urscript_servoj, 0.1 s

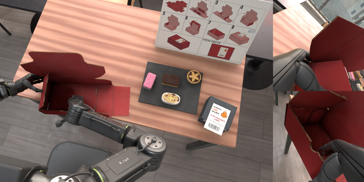R joints 40 42 -84 122 26 -62 51, 345 -45 824, -17 -1 -99, 80 58 -14, 81, tips 13 -6 103, 18 88 105, 2 88 106, -10 90 103, -24 87 86. L joints 13 57 -56 111 29 -1 119, 420 104 890, 8 -99 -14, -90 -13 41, 81, tips 13 7 103, 18 -89 104, 4 -89 105, -10 -91 102, -24 -88 85. Torso joints 780. Base. Camera 194 -362 1812, 29 8 -95, 23 -97 -1
servoj([0.7029, 0.7261, -1.4663, 2.1212, 0.4543, -1.0872, 0.8900]) # right
rq_move(0) # right
set_thumb([0.013, -0.006, 0.103]) # right
set_index([0.018, 0.088, 0.105]) # right
set_middle([0.002, 0.088, 0.106]) # right
set_ring([-0.010, 0.090, 0.103]) # right
set_little([-0.024, 0.087, 0.086]) # right
servoj([0.2204, 1.0035, -0.9836, 1.9361, 0.5003, -0.0195, 2.0798]) # left
rq_move(0) # left
set_thumb([0.013, 0.007, 0.103]) # left
set_index([0.018, -0.089, 0.104]) # left
set_middle([0.004, -0.089, 0.105]) # left
set_ring([-0.010, -0.091, 0.102]) # left
set_little([-0.024, -0.088, 0.085]) # left
set_torso([0.780])
set_base([0.000, 0.000, 0.0000])

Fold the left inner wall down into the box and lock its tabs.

servoj([0.7075, 0.7131, -1.4735, 2.0919, 0.4872, -1.0889, 0.8756]) # right
set_thumb([0.013, -0.007, 0.103]) # right
set_index([0.018, 0.089, 0.104]) # right
set_middle([0.003, 0.091, 0.107]) # right
set_ring([-0.010, 0.090, 0.102]) # right
set_little([-0.024, 0.088, 0.086]) # right
servoj([-0.1022, 0.8176, -0.6302, 1.9776, 0.3576, -0.1501, 1.9873]) # left
set_thumb([0.014, 0.006, 0.103]) # left
set_index([0.018, -0.090, 0.105]) # left
set_ring([-0.010, -0.086, 0.104]) # left
set_little([-0.024, -0.088, 0.086]) # left
set_base([0.000, 0.000, 0.0002])
